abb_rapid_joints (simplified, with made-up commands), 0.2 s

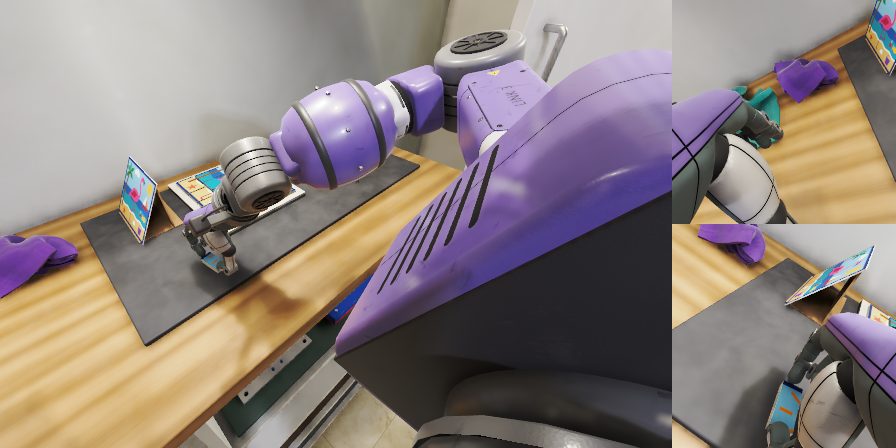R joints -29 107 49 126 51 -50 78, 503 -259 39, 4 15 -99, 99 -11 2, 24, tips 16 20 107, 17 73 108, 7 44 66, -10 41 59. L joints 121 14 -63 113 56 -116 81, 484 -31 206, 0 0 -100, -100 0 0, 96, tips 15 12 123, 21 -106 124, 4 -106 125, -13 -107 122. Torso joints 313. Base. Head -61 40. Camera 158 -74 404, 38 -67 -64, -87 -49 0
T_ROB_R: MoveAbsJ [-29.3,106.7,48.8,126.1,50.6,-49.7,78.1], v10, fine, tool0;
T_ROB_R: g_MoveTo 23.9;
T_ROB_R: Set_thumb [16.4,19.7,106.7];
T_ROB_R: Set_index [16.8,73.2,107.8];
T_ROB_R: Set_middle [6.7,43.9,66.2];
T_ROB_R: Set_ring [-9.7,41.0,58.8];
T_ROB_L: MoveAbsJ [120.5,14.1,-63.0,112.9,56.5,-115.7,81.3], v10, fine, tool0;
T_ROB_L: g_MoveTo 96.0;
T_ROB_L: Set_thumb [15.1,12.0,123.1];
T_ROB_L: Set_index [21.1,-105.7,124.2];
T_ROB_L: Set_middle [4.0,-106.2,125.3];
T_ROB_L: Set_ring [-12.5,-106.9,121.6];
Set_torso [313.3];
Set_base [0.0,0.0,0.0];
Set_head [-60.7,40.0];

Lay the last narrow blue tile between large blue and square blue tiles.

T_ROB_R: MoveAbsJ [-28.3,106.4,49.4,123.8,49.9,-57.2,87.9], v200, fine, tool0;
T_ROB_R: g_MoveTo 8.9;
T_ROB_R: Set_thumb [16.5,23.7,105.7];
T_ROB_R: Set_index [17.5,68.9,106.5];
T_ROB_R: Set_middle [6.7,43.9,64.2];
T_ROB_R: Set_ring [-10.2,41.8,57.9];
Set_base [-0.1,0.0,0.0];
